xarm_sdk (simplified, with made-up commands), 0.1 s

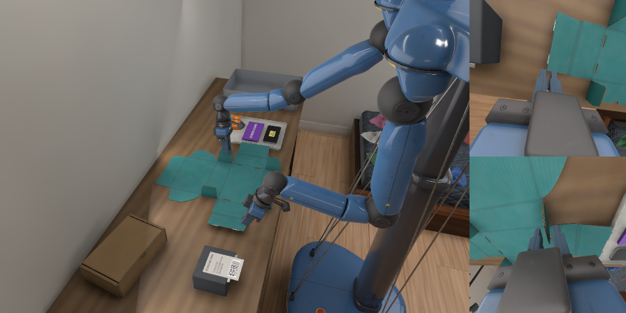R 626 -193 72, -14 12 -98, 1 -99 -13, 25. L 437 205 92, 39 -3 -92, 2 -100 4, 9. Base. Camera 277 969 1004, 20 -75 -63, -96 -26 1
right.set_servo_cartesian([625.7, -192.5, 71.7, -172.6, 8.0, 1.5])
right.set_gripper_position(225)
left.set_servo_cartesian([437.3, 204.8, 92.1, 177.7, -22.8, 1.8])
left.set_gripper_position(78)
base.move(0.0, 0.0, 0.0)

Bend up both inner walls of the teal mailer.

right.set_servo_cartesian([625.1, -191.5, 66.0, -172.6, 8.0, 1.5])
right.set_gripper_position(0)
left.set_servo_cartesian([447.1, 215.7, 90.0, 178.6, -18.2, 0.9])
left.set_gripper_position(105)
base.move(0.0, 0.1, 0.0)
